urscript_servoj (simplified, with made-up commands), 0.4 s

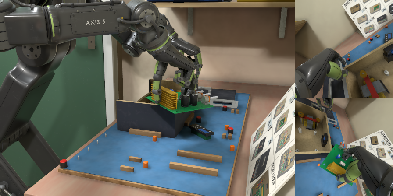R joints 48 69 -51 107 82 -59 -9, 466 -297 158, -4 -2 -100, 76 64 -4, 67, tips 15 6 124, 24 88 126, 6 87 125, -10 43 56, -22 42 51. L joints 41 22 -54 112 12 -84 50, 504 38 137, 18 -3 -98, -97 17 -18, 8, tips 15 -31 124, 16 -64 125, 6 -44 74, -10 -40 66, -21 -39 60. Torso joints 444. Base. Camera 532 -1081 390, -16 94 -29, 99 16 -1
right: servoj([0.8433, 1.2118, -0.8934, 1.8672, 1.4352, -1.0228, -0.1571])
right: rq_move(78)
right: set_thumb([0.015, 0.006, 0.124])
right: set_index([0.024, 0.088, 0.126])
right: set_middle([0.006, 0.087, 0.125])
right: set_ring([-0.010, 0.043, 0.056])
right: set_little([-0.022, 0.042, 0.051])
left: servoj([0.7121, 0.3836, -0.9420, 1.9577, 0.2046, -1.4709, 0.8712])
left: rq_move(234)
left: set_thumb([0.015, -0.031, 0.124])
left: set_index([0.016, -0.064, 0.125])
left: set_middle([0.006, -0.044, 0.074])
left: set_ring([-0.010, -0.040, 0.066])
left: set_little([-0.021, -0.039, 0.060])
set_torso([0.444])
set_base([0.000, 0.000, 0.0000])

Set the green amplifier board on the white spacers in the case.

right: servoj([0.8683, 1.1453, -0.8832, 1.8232, 1.5979, -1.1176, -0.4984])
right: rq_move(117)
right: set_thumb([0.017, 0.035, 0.121])
right: set_index([0.023, 0.070, 0.124])
right: set_middle([0.006, 0.075, 0.124])
right: set_ring([-0.011, 0.042, 0.057])
right: set_little([-0.021, 0.042, 0.051])
left: set_index([0.015, -0.063, 0.125])
set_base([0.000, 0.000, -0.0001])
